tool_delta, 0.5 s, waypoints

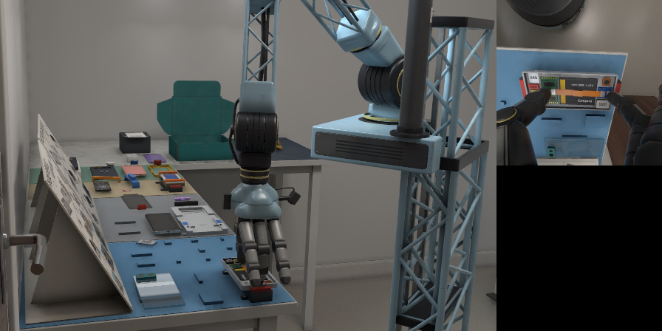R 21 480 1284, -1 100 -1, 29 -1 -96, 95, tips 0 -60 176, 30 125 157, 0 59 178, -30 124 157. Base. Camera 1336, 1 21 98, 100 -3 0

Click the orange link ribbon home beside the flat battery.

R500500491500500500486t500506500i500500500m500492500r500500500
